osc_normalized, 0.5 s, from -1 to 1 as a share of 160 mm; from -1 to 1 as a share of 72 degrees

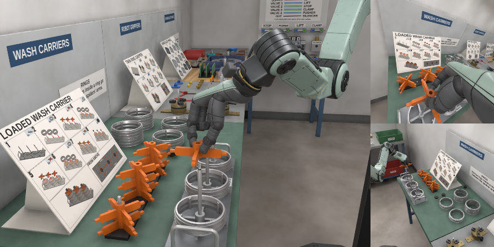R 536 482 232, 25 23 -94, 69 -72 0, 8, tips 20 37 148, 21 74 150, 8 54 76, -13 51 68. Base. Camera 449 1183 543, 16 -92 -35, -99 -16 -2

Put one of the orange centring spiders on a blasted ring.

[-0.001, 0.004, -0.053, 0.000, 0.000, 0.000, 1.00, 0.000, 0.000, 0.000, 0.000, 0.000, 0.000, 0.000, 0.000, 0.000, 0.000, 0.000, 0.000, 0.000, 0.000, 0.000]
